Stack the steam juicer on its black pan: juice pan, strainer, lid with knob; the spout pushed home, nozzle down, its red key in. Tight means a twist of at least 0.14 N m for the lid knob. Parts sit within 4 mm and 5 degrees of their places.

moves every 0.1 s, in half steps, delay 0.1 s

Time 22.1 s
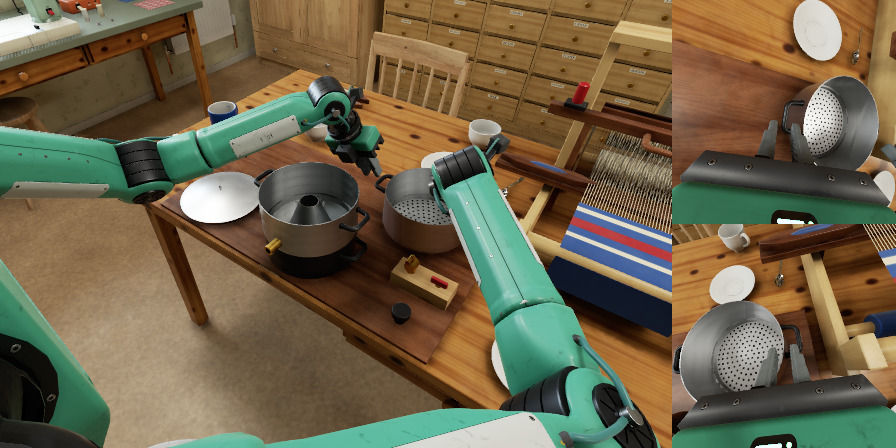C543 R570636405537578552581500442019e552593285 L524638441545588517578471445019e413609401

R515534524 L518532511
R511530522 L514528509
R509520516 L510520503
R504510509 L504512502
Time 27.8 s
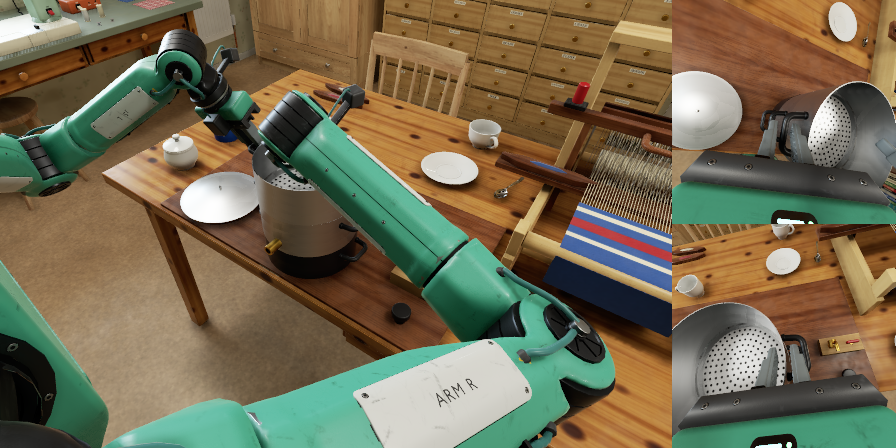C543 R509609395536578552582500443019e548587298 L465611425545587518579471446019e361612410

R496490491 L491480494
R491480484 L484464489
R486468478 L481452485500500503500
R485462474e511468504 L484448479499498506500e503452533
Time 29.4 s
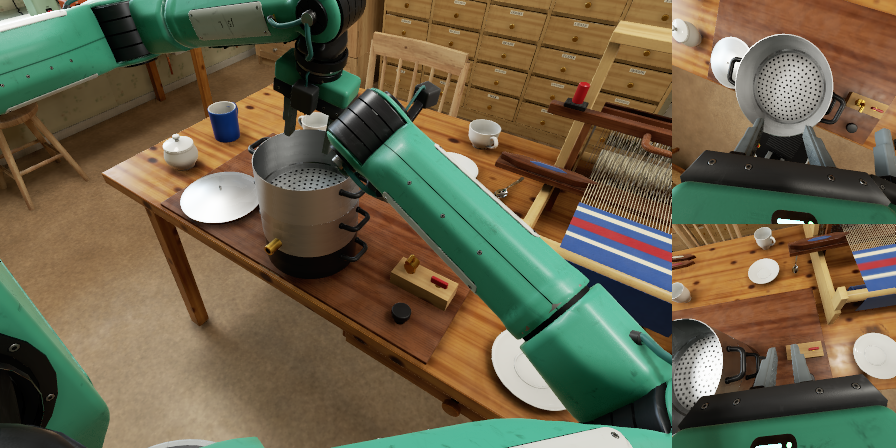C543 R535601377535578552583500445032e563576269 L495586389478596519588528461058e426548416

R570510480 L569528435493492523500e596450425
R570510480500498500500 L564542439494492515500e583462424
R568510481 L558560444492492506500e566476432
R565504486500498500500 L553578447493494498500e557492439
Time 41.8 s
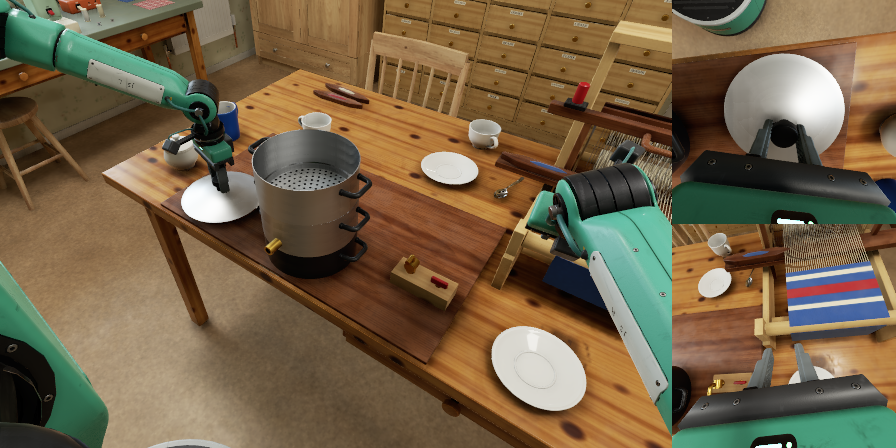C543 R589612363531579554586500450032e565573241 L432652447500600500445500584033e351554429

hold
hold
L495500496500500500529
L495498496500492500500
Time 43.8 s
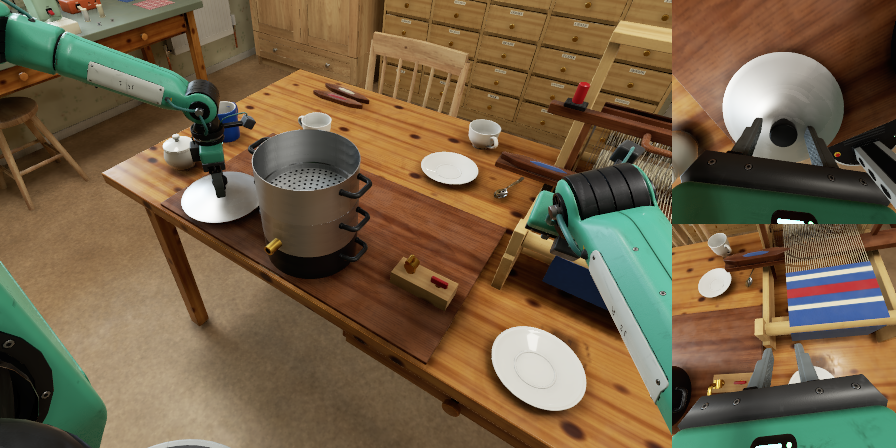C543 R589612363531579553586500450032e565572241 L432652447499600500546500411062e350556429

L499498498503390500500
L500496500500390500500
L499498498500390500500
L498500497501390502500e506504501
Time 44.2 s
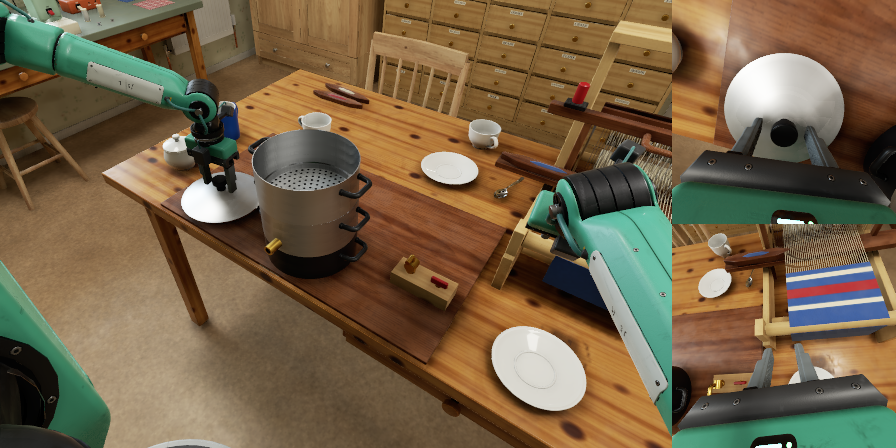C543 R589612363531579554586500450032e565573241 L432652447500600500597500475062e349557429

L499498498501390502500
L500498500500396500500
L499500498500436500500
L499498498500478500500
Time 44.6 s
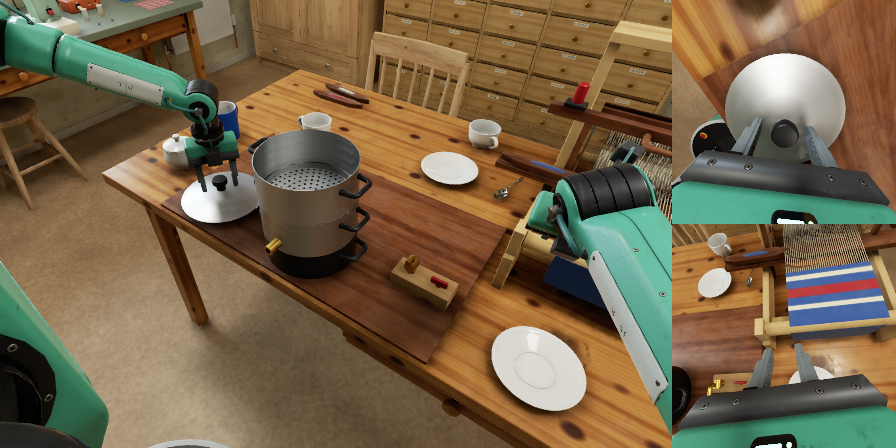C543 R589612363531579553586500450032e565573241 L432652447500600500591500542062e349558428

hold
L499498498500500500460
L499498498500500500460
L499498498500500500460
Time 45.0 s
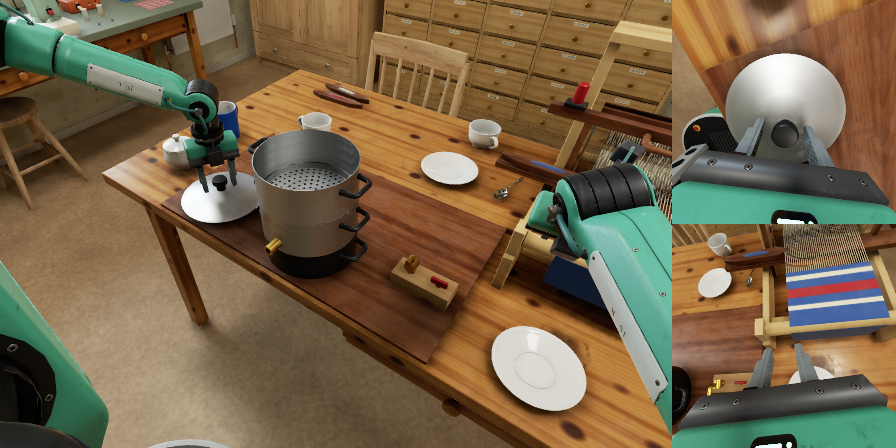C543 R589612363531579554586500450032e565573241 L432652447500600500590500544035e349558428

L499498498500500500465
hold
L499502498
L499504498500508500500
L499504498500546500500e510496503
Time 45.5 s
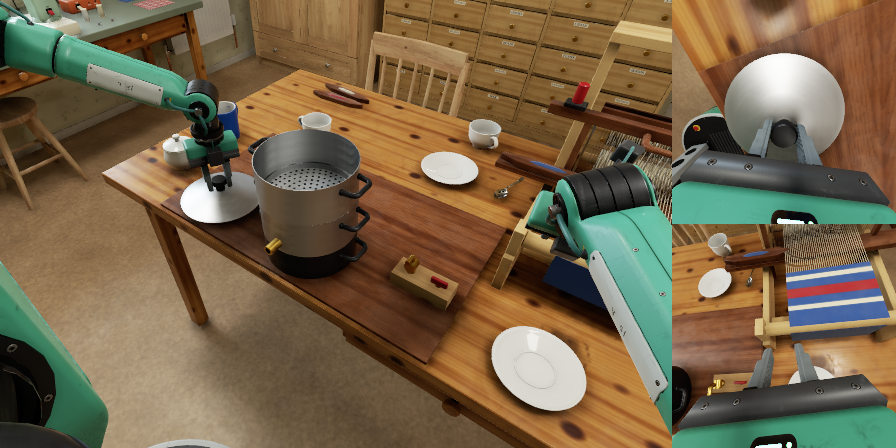C543 R589612363531579554586500450032e565573241 L432652447500600500591500542034e349558428

L499504498500588500500
L499504498499608498500
L499504498499612498500e506500501
L499504498499612498500
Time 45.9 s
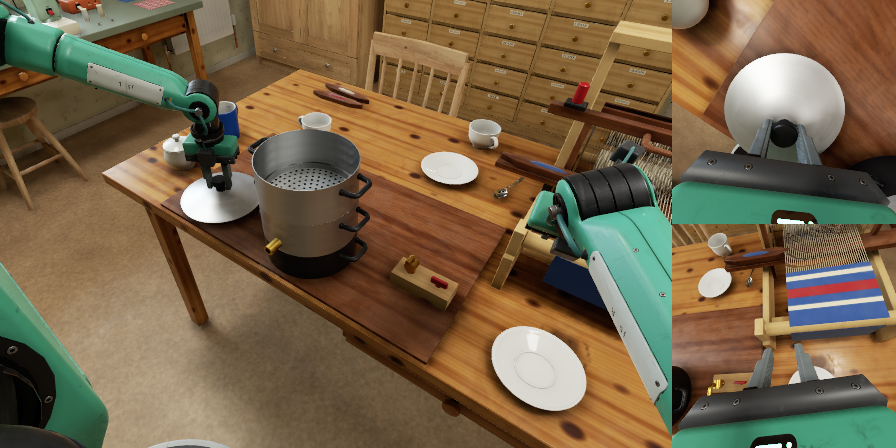C543 R589612363531579554586500450032e565572241 L432652447499600500596501471034e350557429

L499504498499612498500
L499504498499614498500e507496502
L499504498498612497500
L500504497496612498500
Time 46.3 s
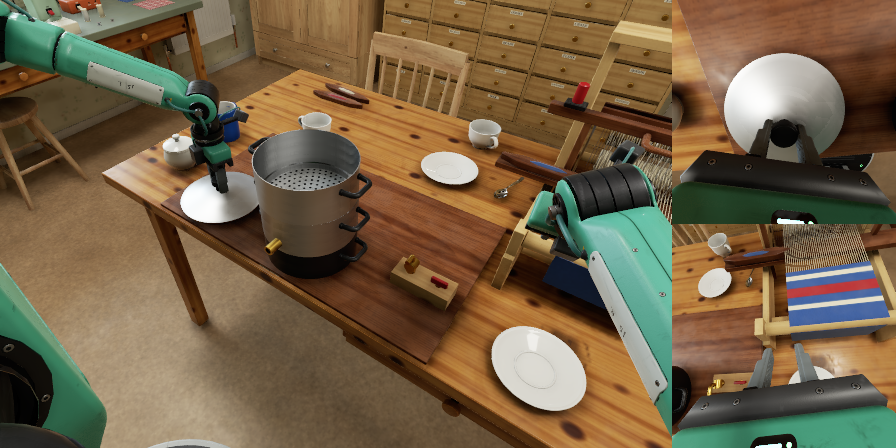C543 R589612363531579554586500450032e565573241 L432652447499600501542501409034e350555429

L500504497496612498500
L499504498496614498500e506500501
L498504497496612498500
L498504497496612501500
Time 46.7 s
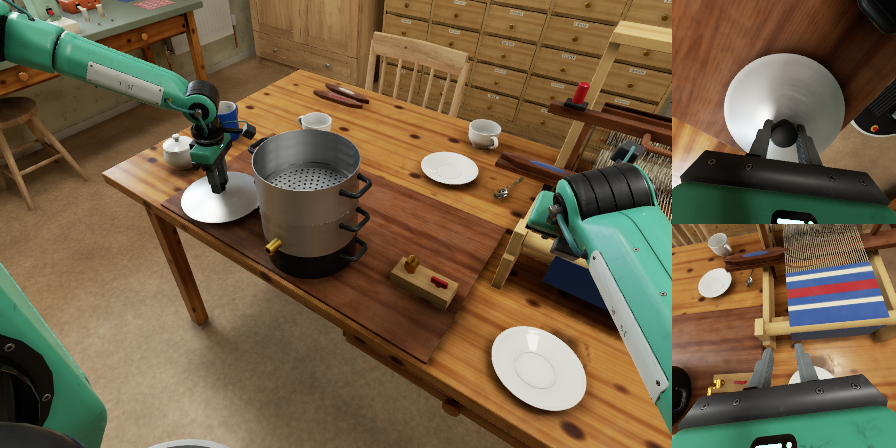C543 R589612363531579554586500450032e565572241 L432652447500600502461501408034e350555429

L498504497496612501500e510500503
L498504497496612501500
L496504498497612502500
L496504498497614502500e512498503
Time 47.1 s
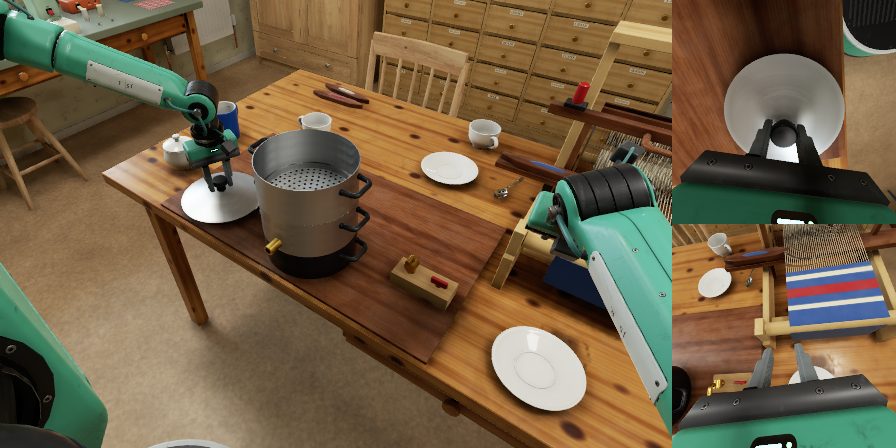C543 R589612363531579554586500450032e565573241 L432652447501600501406501467034e350555429

L496504498498614501500
L496504498500612503500
L496504498500604503500
L496504498500566503500
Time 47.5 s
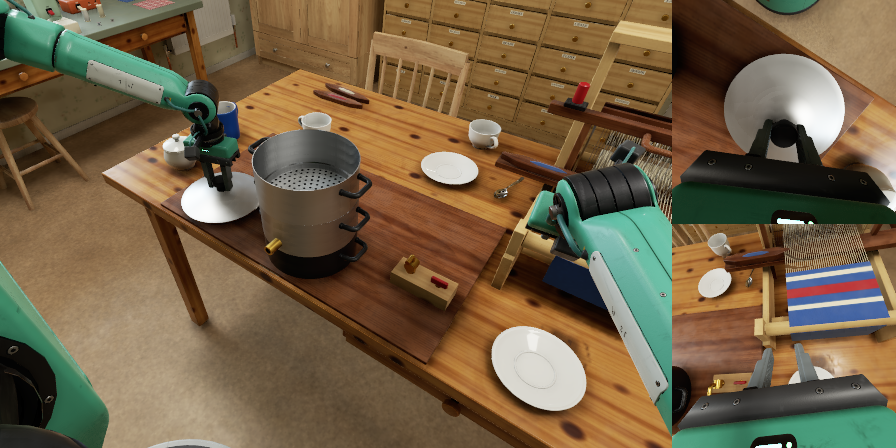C543 R589612363531579554586500450032e565573241 L432652447501600500411501547034e351554429

L496504498500524503500
hold
hold
L496500498501500502528
L496498498501492502500
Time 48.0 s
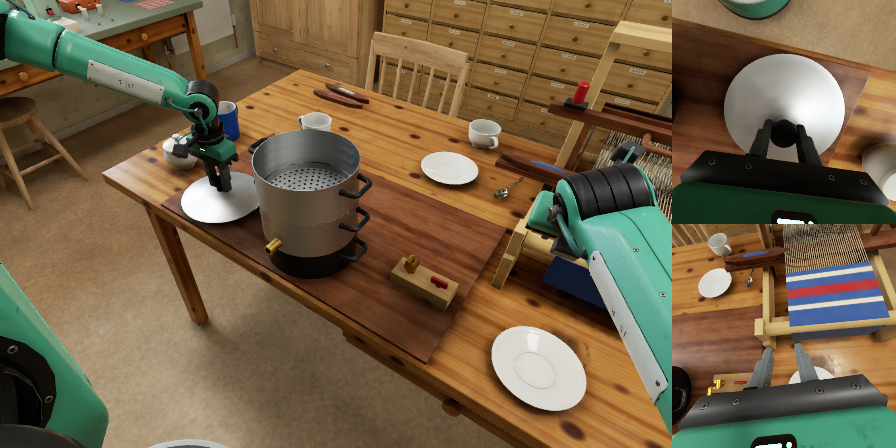C543 R589612363531579554586500450032e565573241 L432652447501600500417500555034e350555429

L496498498500454503500e512496503
L499496498500414503500
L499496498501394502500
L499498498503390500500
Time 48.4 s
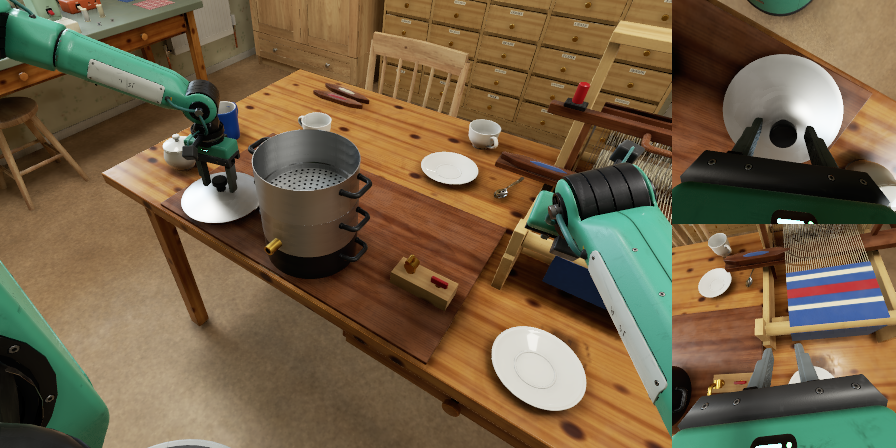C543 R589612363531579554586500450032e565573241 L432652447499600500401499515062e351554429

L499498498502388499500e503502500
L499498498500388500500
L499498498500390500500
L499500498501390502500e503504500
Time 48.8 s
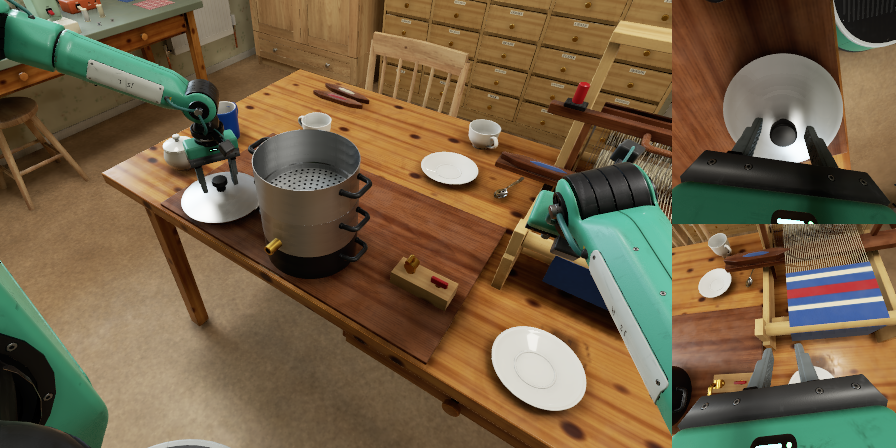C543 R589612363531579554586500450032e565572241 L432652447500600500423500436062e350555429

L499498498501388502500
L499498498500388500500
L499498498502390499500e500502500
L499500498501390502500
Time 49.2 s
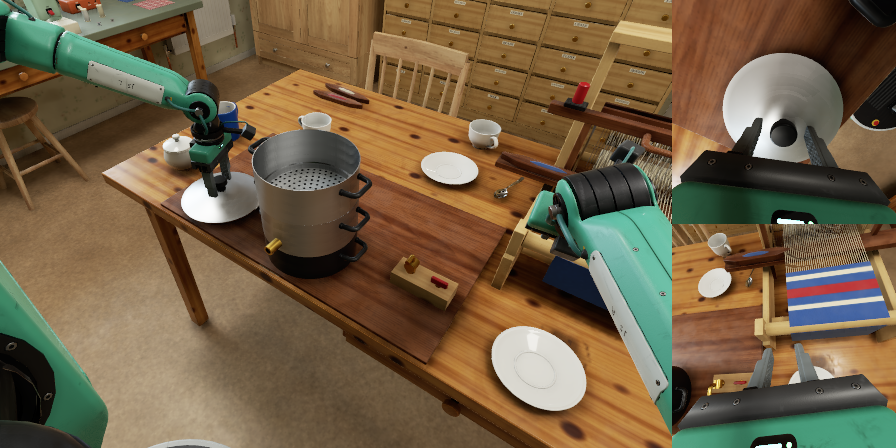C543 R589612363531579554586500450032e565573241 L432652447500600499496499400062e350555429

L499498498501390502500
L499498498501390502500e503502500
L499498498501390502500
L500498500501388502500
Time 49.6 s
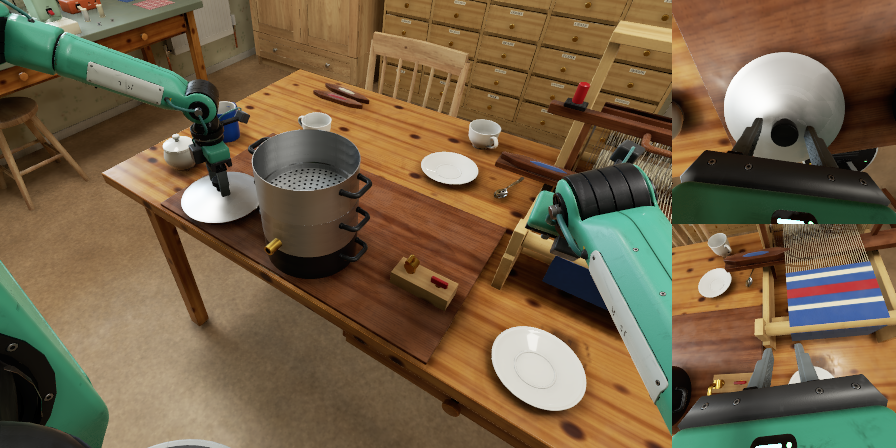C543 R589612363531579554586500450032e565572241 L432652447500600500571500430062e350556429

L499500498501388502500e503504500
L499498498502390499500
L499498498502390499500
L499498498501390502500e503502500
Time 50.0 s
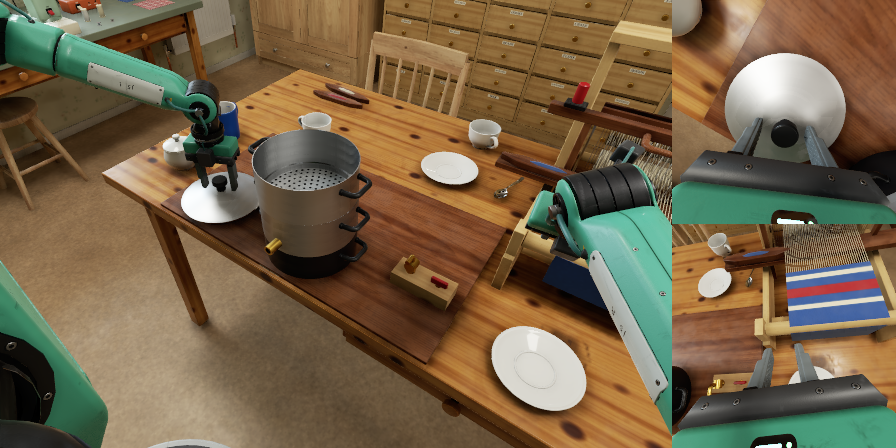C543 R589612363531579554586500450032e565572241 L432652447500600500600500506062e349557428

L499498498501390502500
L500498500500396500500
L499500498500436500500e507498502
L499498498500476500500
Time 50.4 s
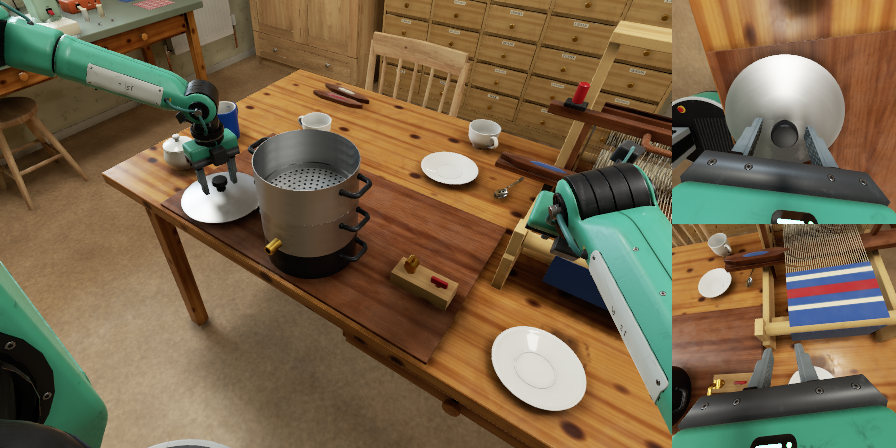C543 R589612363531579554586500450032e565573241 L432652447500600500568500574062e349557429

hold
L499496498500502500460
L499498498500502500460
L499498498500500500460
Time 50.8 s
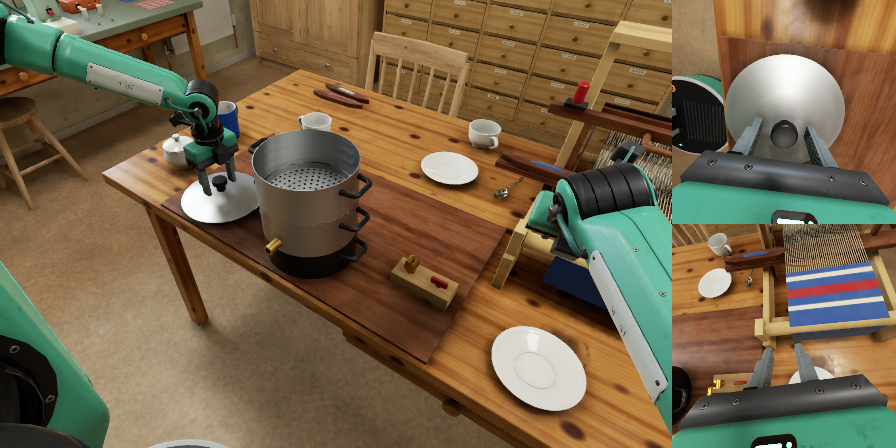C543 R589612363531579554586500450032e565573241 L432652447500600500565500576062e349557429

hold
hold
L499498498500500500460
L499498498500500500463
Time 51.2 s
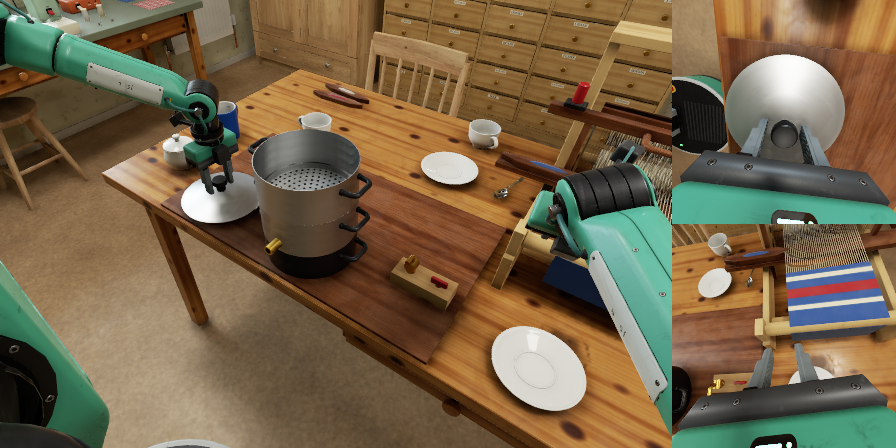C543 R589612363531579554586500450032e565573241 L432652447500600500565500576034e349557429

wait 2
L499502498
L499504498500508500500
L499504498500546500500
L499504498500588500500
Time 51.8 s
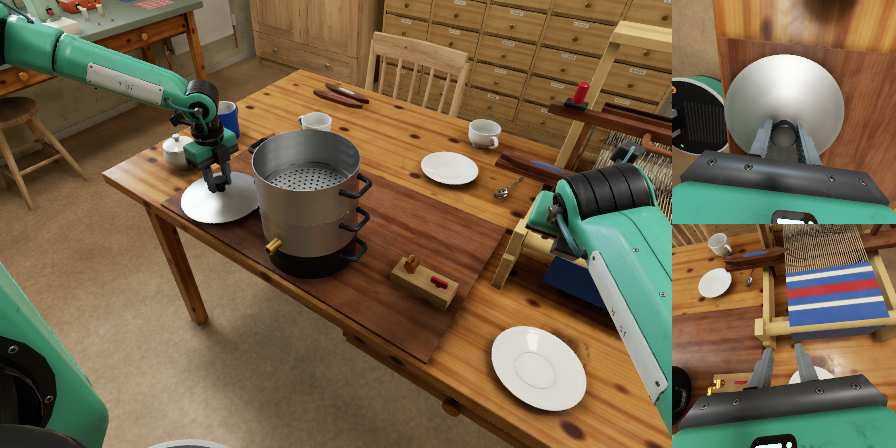C543 R589612363531579554586500450032e565573241 L432652447500600500570500572033e350557429

L499504498499608498500
L499504498499612498500e506500501
L498504497499612498500
L498504497499612498500
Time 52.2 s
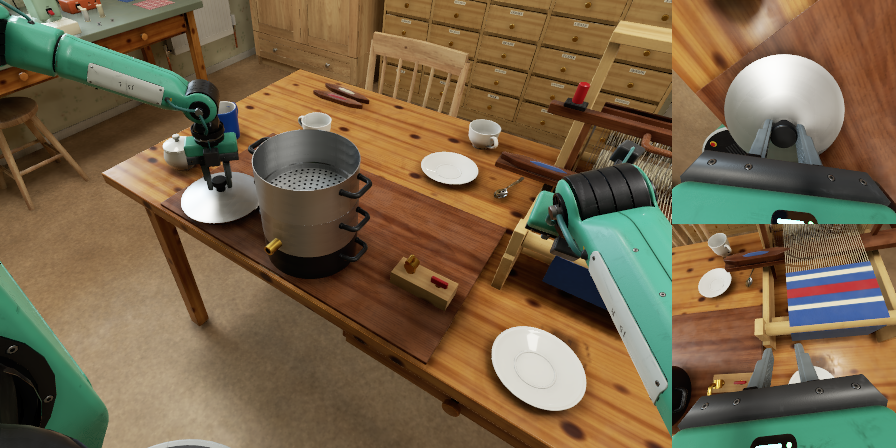C543 R589612363531579554586500450032e565572241 L432652447499600500600501501033e350557429

L498504497499612498500e507496502
L498504497499612498500
L498504497499610498500
L496504498497612500500
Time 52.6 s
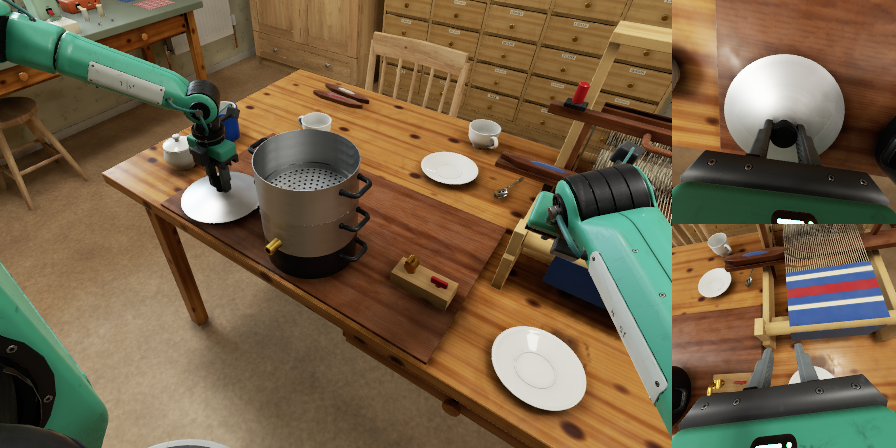C543 R589612363531579554586500450032e565573241 L432652447499600501568501426033e350556429

L496504498497612500500e503500500
L496504498496612498500
L496504498496612498500
L496504498497612500500e510498503
